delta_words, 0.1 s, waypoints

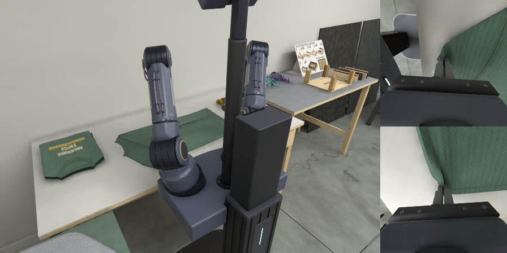R 258 754 1287, 0 100 0, -53 0 85, 3. L -99 753 917, 0 100 0, -53 0 85, 3. Base. Camera 1589, -1 50 87, 100 3 0

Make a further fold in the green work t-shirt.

R left 2 up 10 away 4 tipnear 2 tipright 2 open 2 L left 10 up 40 away 10 tipaway 0 open 2 B500500500
